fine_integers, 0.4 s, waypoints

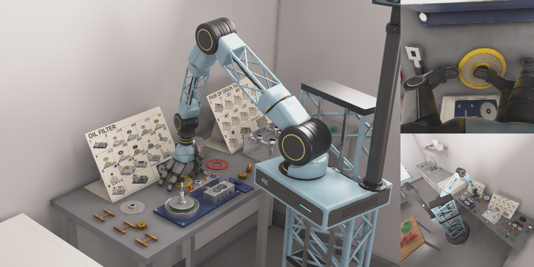R 149 -617 3, 1 0 -100, 98 18 1, 28, tips 0 -29 157, 30 120 161, 0 22 160, -30 120 161. Base. Camera 1289 1243 1209, -50 -76 -41, -84 54 1
14854,-61688,310,20158,24059,94,2798,0,-2898,15720,3034,11985,16121,0,2230,15968,-3034,11985,16112,0,0,0

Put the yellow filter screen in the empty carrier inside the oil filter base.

14839,-61650,637,20162,24060,91,1272,0,-2248,15579,3034,11233,16725,0,1159,15553,-3034,10960,16881,11,0,-1
